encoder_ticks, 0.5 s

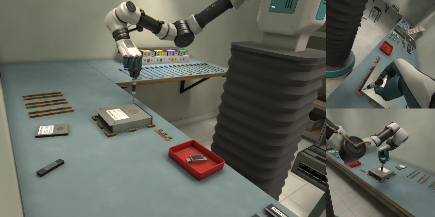R joints 22 40 86 79 -107 -76, 417 -372 968, -5 1 -100, 5 100 1, 5, tips 15 32 124, 16 60 125, 6 44 66, -10 40 59, -20 38 54. Torso joints 456. Base. Camera 968 363 1226, -65 -65 -40, -73 67 9
2294,2506,3031,2943,834,1179,5,15,32,124,16,60,125,6,44,66,-10,40,59,-20,38,54,456,0,0,2048

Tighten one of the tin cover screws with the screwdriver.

2296,2501,3019,2936,832,1167,0,17,43,121,17,50,122,6,44,66,-10,40,59,-19,39,54,456,0,0,2048
